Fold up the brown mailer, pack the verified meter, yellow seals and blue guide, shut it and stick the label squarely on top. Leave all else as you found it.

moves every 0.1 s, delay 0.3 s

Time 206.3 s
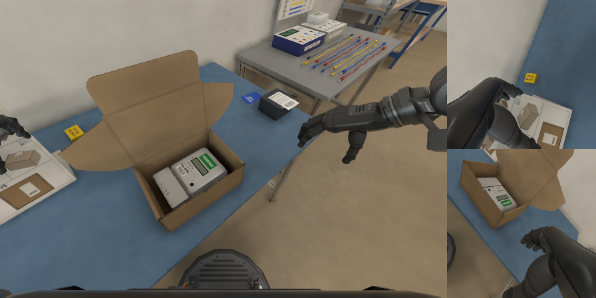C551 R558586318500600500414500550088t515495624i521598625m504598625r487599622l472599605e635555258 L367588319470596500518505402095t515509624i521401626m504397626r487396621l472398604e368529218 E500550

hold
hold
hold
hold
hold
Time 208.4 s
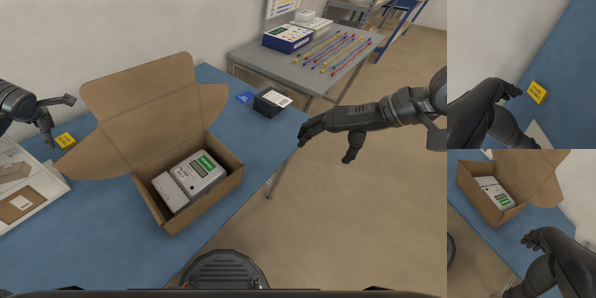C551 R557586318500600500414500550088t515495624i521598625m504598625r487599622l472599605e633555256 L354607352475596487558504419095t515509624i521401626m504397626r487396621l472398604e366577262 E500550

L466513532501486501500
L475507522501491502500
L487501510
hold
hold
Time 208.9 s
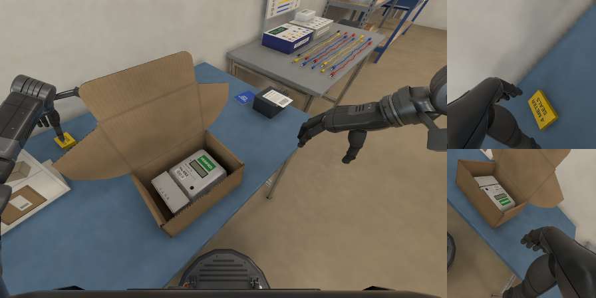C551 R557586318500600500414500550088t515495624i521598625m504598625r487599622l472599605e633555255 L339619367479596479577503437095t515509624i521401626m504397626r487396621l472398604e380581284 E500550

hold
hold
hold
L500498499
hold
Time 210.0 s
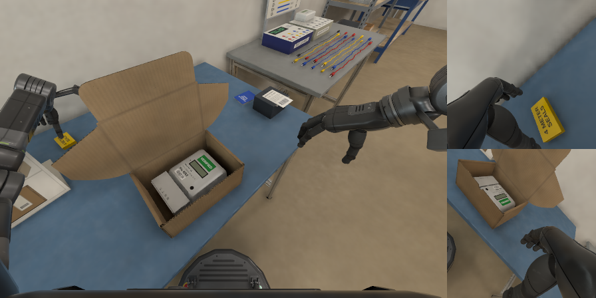C551 R557586318500600500414500550088t515495624i521598625m504598625r487599622l472599605e633555255 L336619370478595480579505439095t515509624i521401626m504397626r487396621l472398604e382580287 E500550

L500516499
L501506499
hold
hold
hold
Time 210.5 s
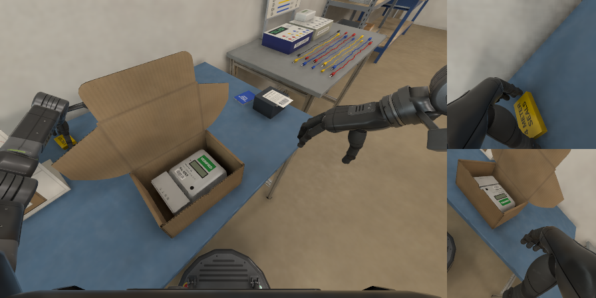C551 R557586318500600500414500550088t515495624i521598625m504598625r487599622l472599605e633555255 L335634369478595480579505439095t515509624i521401626m504397626r487396621l472398604e384585287 E500550

Lt500494501i500499499m500504500r500505500l500504502
hold
Lt500494500i500499499m500504500r500505500l500504502
Lt500497500m500504500r500505500l500505502
Lt500497499i500496498m500504499r500505500l500505502
Lt500496500i500495498m500504500r500505500l500505502
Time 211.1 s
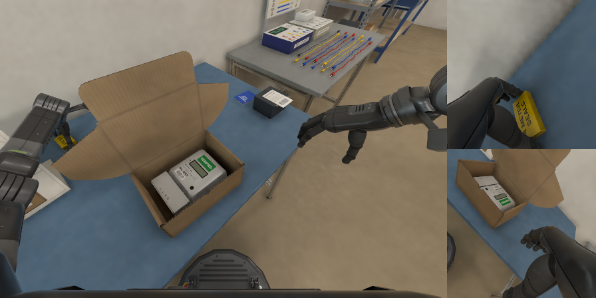C551 R557586318500600500414500550088t515495624i521598625m504598625r487599622l472599605e633555255 L335634370478595480579505439088t515505625i521404627m504399626r487400621l472402606e384585287 E500550

Lt500495500i500491498m500505500r500505500l500506501
Lt500494500m500505500r500505500
Lm500505500r500505500l500504500
Li500498500m500501500r500497500l499491498
Lt500490501i500503501m500502500r500496500
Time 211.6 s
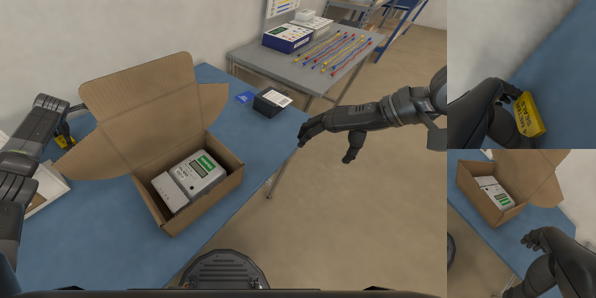C551 R557586318500600500414500550088t515495624i521598625m504598625r487599622l472599605e633555255 L335634369478595480579505439081t515500624i521403627m504405625r487407621l473411609e384585287 E500550

Lt500483501i500507502m500504500
Lt500483501i500507502m500506500
Lt500485500i500506502m500509500r500501500l500499500
Lm500511499
hold
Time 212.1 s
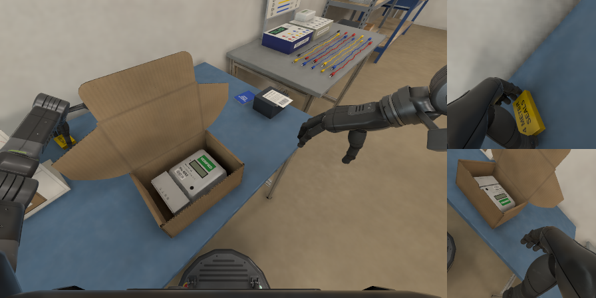C551 R557586318500600500414500550088t515495624i521598625m504598625r487599622l472599605e633555255 L335634370478595480579505439078t515495625i521401626m504405625r487407621l472407608e384585287 E500550

Lt500486499
L500498499m501509500
L500493499
L501485499
L504477496500502500500t500485499i500508501m500508500r500502500l500502501
L510471492500506500500
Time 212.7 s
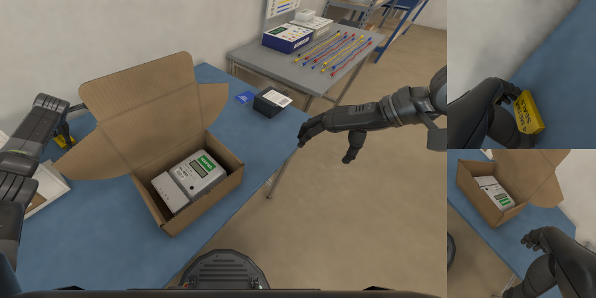C551 R557586318500600500414500550088t515495624i521598625m504598625r487599622l472599605e633555255 L335634370478595480579505439075t515494625i521403627m504406625r487407621l472406607e384585287 E500550

L519467482500510500500
L529465473500514499500e470492458
L534464466500516499500e468486454
L535465464500516499500
L536467465499516499500
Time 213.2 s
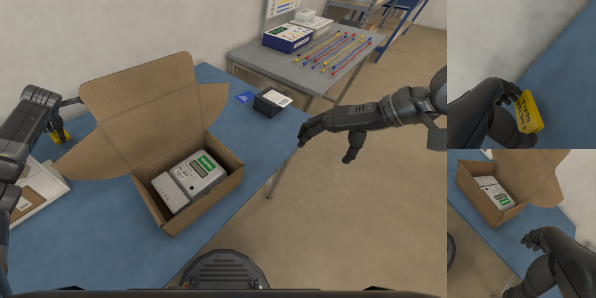C551 R557586318500600500414500550088t515495624i521598625m504598625r487599622l472599605e633555255 L339624367476595482575506434072t515493625i521403626m504408625r488409621l472408608e378584281 E500550

L537467467499517499500
L536467466499518499500
L532467463499518499500
L528468459500517499500
L524468455500515499500
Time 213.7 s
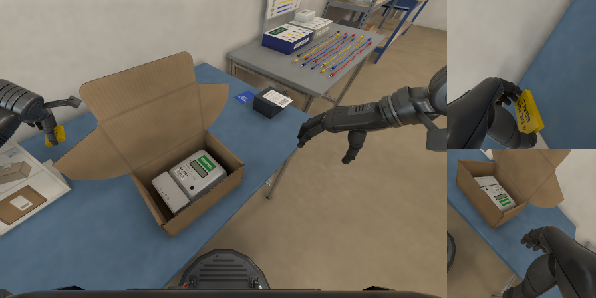C551 R557586318500600500414500550088t515495624i521598625m504598625r487599622l472599605e633555256 L356607351472595489554506416072t515493625i521403626m504408625r487409621l472408608e365575260 E500550

L517471452499512499500e501416445
L511474453499509499500
L506483468500505499500
L503492486
hold
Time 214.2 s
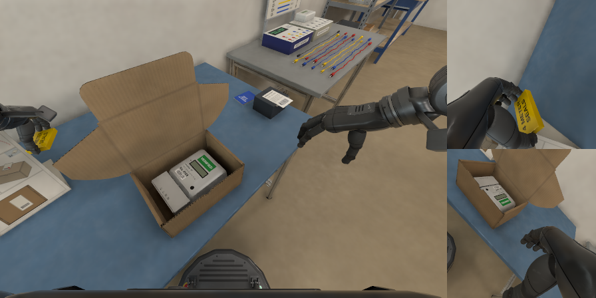C551 R557586318500600500414500550088t515495624i521598625m504598625r487599622l472599605e633555256 L368593332470595496530506405072t515493625i521403626m504408625r487409621l472408608e360546237 E500550

hold
L499500502
hold
hold
B499496506
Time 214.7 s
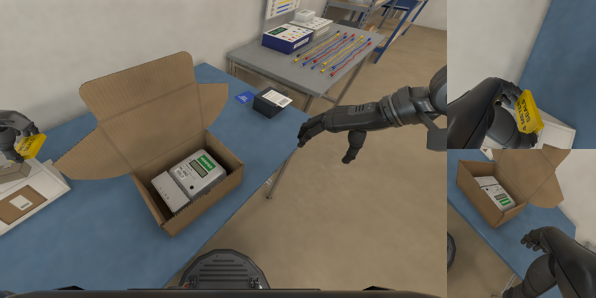C551 R557586318500600500414500550088t515495624i521598625m504598625r487599622l472599605e633555256 L370589323470595498526506404072t515493625i521403626m504408625r487409621l472408608e363533227 E500550

B498490517
B497483531
B496477542
B495470553
B494465562
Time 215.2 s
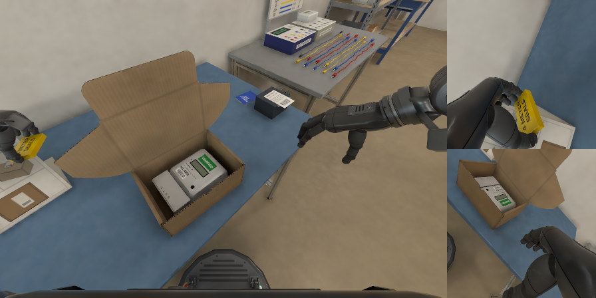C551 R558585318500600500414500550088t515495624i521598625m504598625r487599622l472599605e634555256 L370589323471596497526505404072t515493625i521403626m504408625r487409621l472408608e364533227 E500550

B494460571
B494458575
B494456578
B494455580
B494455580
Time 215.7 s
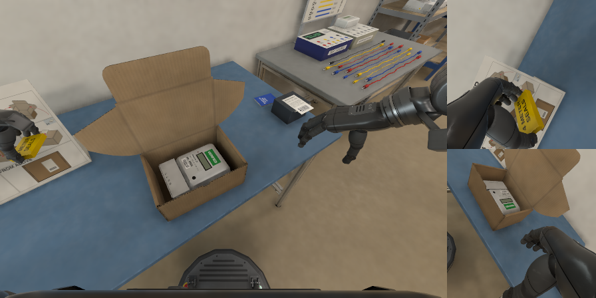C551 R558586318500600500414500550088t515495624i521598625m504598625r487599622l472599605e634555256 L370589323470595498526506404072t515493625i521403626m504408625r487409621l472408608e364533228 E500550

B494458576
B494461571
B494465563
B495469554
B496475544
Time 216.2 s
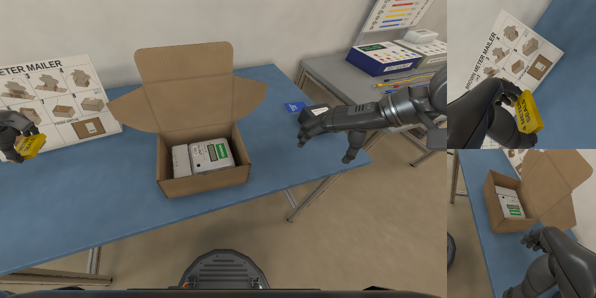C551 R557586319500600500414500550088t515495624i521598625m504598625r487599622l472599605e633555256 L369589323470595498526506404072t515493625i521403626m504408625r487409621l472408608e363533228 E500550

B497482533
B498489520
B499496508
hold
hold
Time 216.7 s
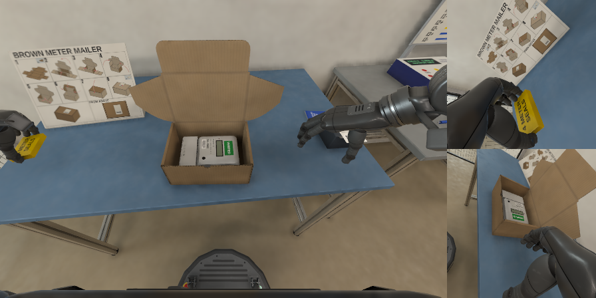C551 R557586319499600500414499550088t515495624i521598625m504598625r487599622l472599605e632555256 L369588323470595498526506404072t515493625i521403626m504408625r487409621l472408608e362533228 E500550

hold
hold
hold
hold
hold
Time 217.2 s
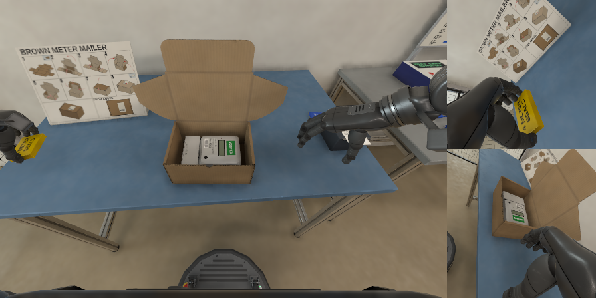C551 R557585318500600500414500550088t515495624i521598625m504598625r487599622l472599605e634555256 L370589323470596498526506404072t515493625i521403626m504408625r487409621l472408608e364533227 E500550

hold
L521502503500501500500
L543504507500503500500
L558505509
L557505509500502500500
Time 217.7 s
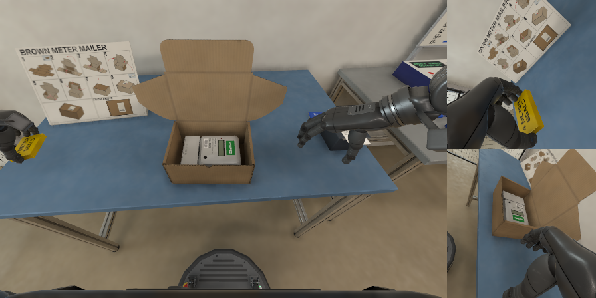C551 R557586318500600500414500550088t515495624i521598625m504598625r487599622l472599605e633555256 L370589323470595497526506404072t515493625i521403626m504408625r487409621l472408608e363533227 E500550

L556505508e503587560
L556504508499501500500e516580569
L558502509499502500500e526561572
L559501509499503501500e528536567
L558501509500504501500i499508501m501508500r500501500e528514559
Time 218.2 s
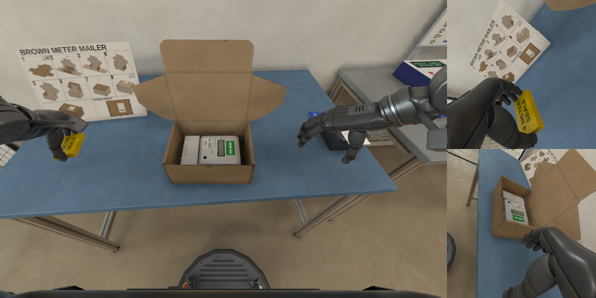C551 R557586318500600500414500550088t515495624i521598625m504598625r487599622l472599605e633555256 L396591327471596499523506403072t515493625i521403626m504408625r487409621l472408608e360560246 E500550

L558502510500506500500e528499554
L557504511499508500500e527491549
L556504512499509500500e527486546
L555504512500509500500e529482543
L555504511500508499500e531479540
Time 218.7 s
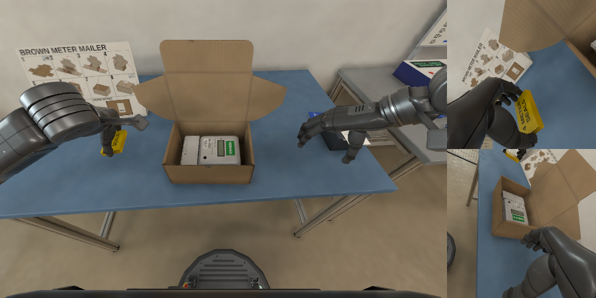C551 R557586318500600500414500550088t515495624i521598625m504598625r487599622l472599605e633555256 L424593332470595501516506401072t515493625i521403626m505408626r488410621l472408608e373576277 E500550

L556503509500507499500e534475539
L556503508500505499500e538472537
L556504507500504499500e544470535
L556503506e547467532
L556503505e549464528
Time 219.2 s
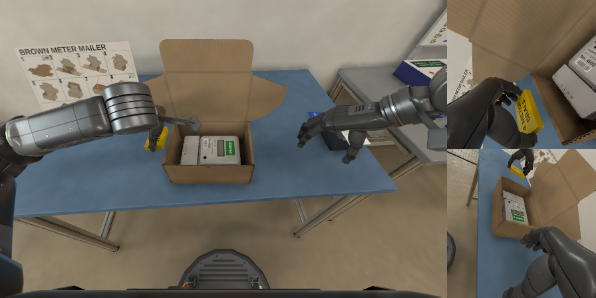C551 R557586318500600500414500550088t515495624i521598625m504598625r487599622l472599605e633555255 L451595337470595504503505400072t515493625i521403626m505408626r488410621l472408608e388567298 E500550

L553502505500501500500e551466523
L535500503e533475513
L514500501
hold
hold
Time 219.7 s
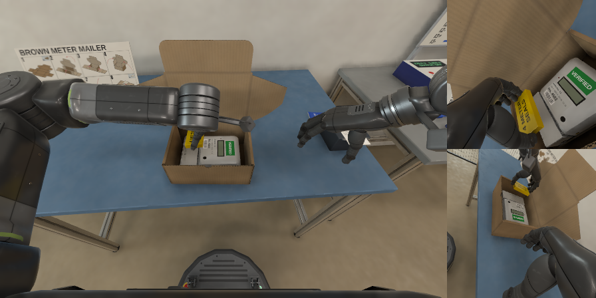C551 R557586318500600500414500550088t515495624i521598625m504598625r487599622l472599605e633555255 L478597340470595504500505400072t515493625i521403626m505408626r488410621l472408608e410551313 E500550

hold
hold
L501512505e503497501
L502524511e504500502
Re500500500 L501532512e504507502
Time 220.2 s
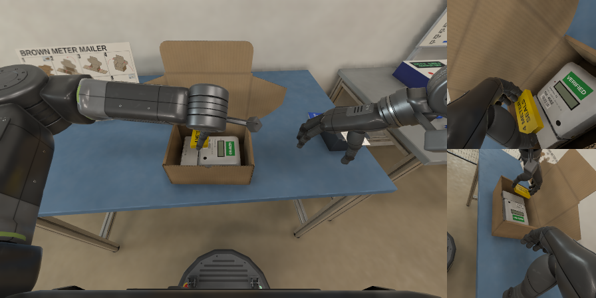C551 R557586318500600500414500550088t515495624i521598625m504598625r487599622l472599605e633555256 L479597341471595505500505400072t515493625i521403626m505408626r488410621l472408608e414549314 E500550

L501528509501500499500e504512502
L500526504
L499523501
L499516500
L499512499
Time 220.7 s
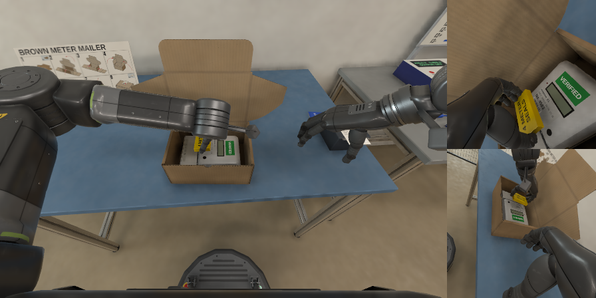C551 R557585318500600500414500550088t515495624i521598625m504598625r487599622l472599605e633554255 L480608345471595505500505400072t515493625i521403626m505408626r488410621l472408608e415550315 E500550

L499507499
hold
Lt500484499m500506500
hold
hold
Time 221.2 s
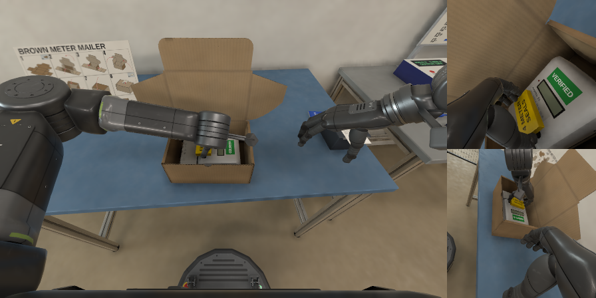C551 R557585318500600500414499550088t515495624i521598625m504598625r487599622l472599605e633555256 L480614345471595506500506400072t515493625i521403626m504408625r488410621l472408608e416554316 E500550

L499499500500500500500m501508500
hold
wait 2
Lt500486499i500507501m500507500
Lt500494500i500503501m500503500
Lt500501500i500499500m500499500
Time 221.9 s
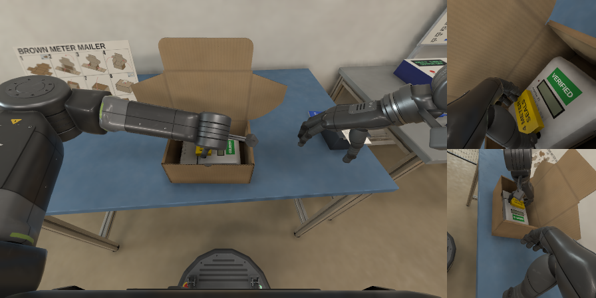C551 R557585318500600500414500550088t515495624i521598625m504598625r487599622l472599605e633555255 L481614345471595507500507400072t515493624i521403626m504408625r488410621l472408608e416554315 E500550

Lt500501500r500499500l500499500
Lt500502500i500499500m500498500r500498500l500498499
Lt500502500i500498500m500497500r500496500l500497499
Lt500504500i500497499m500495500r500495500l500495498
Lt500510500i500496499m500493500r500492500l500493497
Li500496499
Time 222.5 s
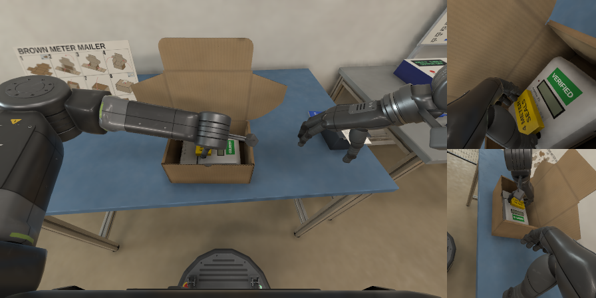C551 R557585318500600500414500550088t515495624i521598625m504598625r487599622l472599605e633555255 L480614345471595507500507400076t515495624i521401626m504407625r487409621l472408608e416554315 E500550

Li500496499m500498500
Lt500502500i500499500l500499499
L498493499499500500500t500501500i500501500
L498483498i500503500
L498467497499500500500i500503500
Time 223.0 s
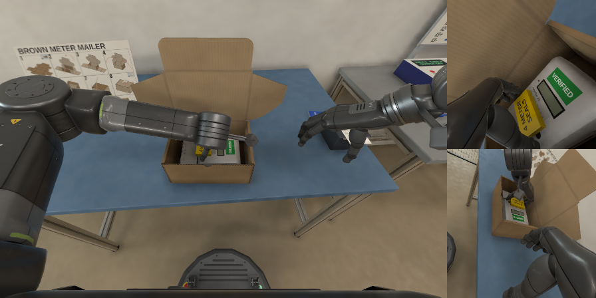C551 R557585318500600500414500550088t515495624i521598625m504598625r487599622l472599605e633555255 L480614345471595506500507400092t515505624i521397625m504400625r487401622l472401605e416554315 E500550

L499454495i500500499e496473497
Re500500500 L499451483e499461495
L499455469e502448492
L498472469e503458492
L499484482
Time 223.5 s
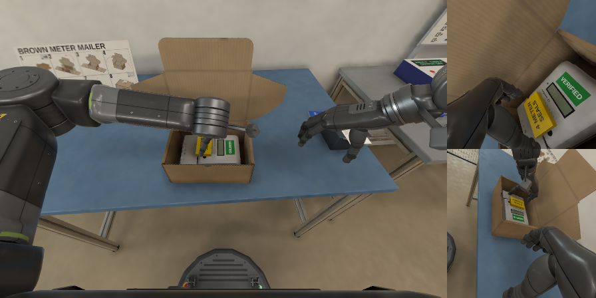C551 R557585318500600500414500550088t515495624i521598625m504598625r487599622l472599605e633555255 L480604344471595505500505400088t515506624i520405627m504401625r487400621l473404606e415549315 E500550

hold
hold
hold
hold
hold
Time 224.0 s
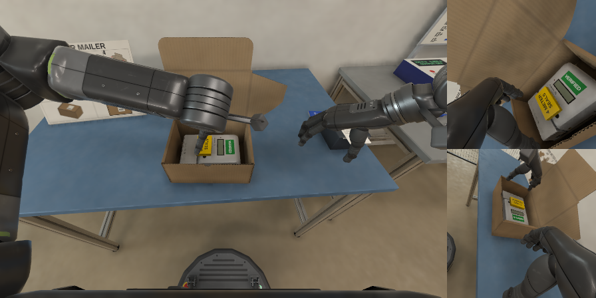C551 R557585318500600500414499550088t515495624i521598625m504598625r487599622l472599605e632555256 L480590335471595506499506400088t515506624i520405627m504401625r487400621l473404606e415533312 E500550

L499500499
L498500499
L498500499
hold
hold
hold
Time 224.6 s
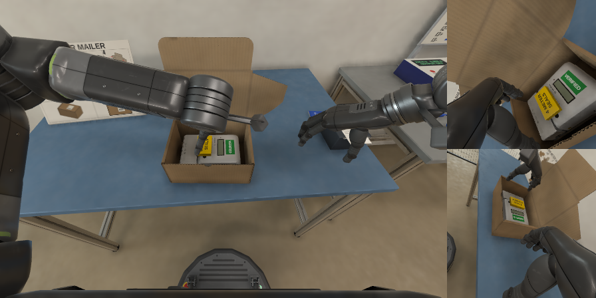C551 R557585318500600500414500550088t515495624i521598625m504598625r487599622l472599605e633555256 L480591335471595505500505400088t515506624i520405627m504401625r487400621l473404606e416533312 E500550

Rt500499500i500501500m500501500
Rt500497500i500504500m500503500r500501500l500501500
Rt500494499i500506499m500506500r500504500l500503499
Rt500494499i500505499m500507500r500507500l500504498
Ri500503499l500505497
Rr500504500
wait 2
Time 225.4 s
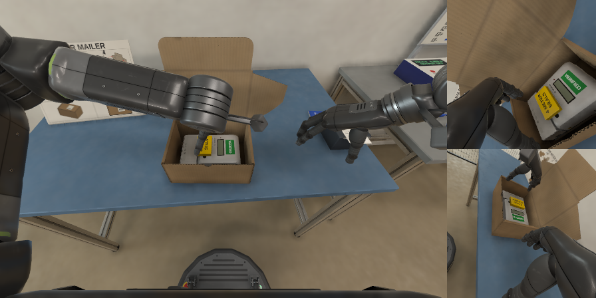C551 R557585318500600500414500550096t515489623i521605624m504605625r487605622l472602604e633555256 L480591335471595505500505400088t515506624i520405627m504401625r487400621l473404606e415533312 E500550

B502499502
B510494509
B522488518
B528484523
B524486519
B512493510
hold
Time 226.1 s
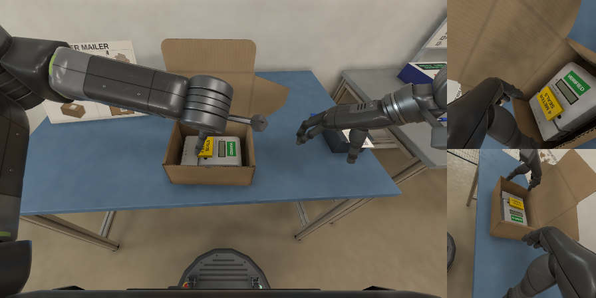C551 R557584319500600501414499550096t515488623i521605624m504606625r487607622l473602603e634555258 L480590335471596506500506400088t515506624i520405627m504401625r487400621l473404606e417533314 E500550

hold
hold
hold
hold
hold
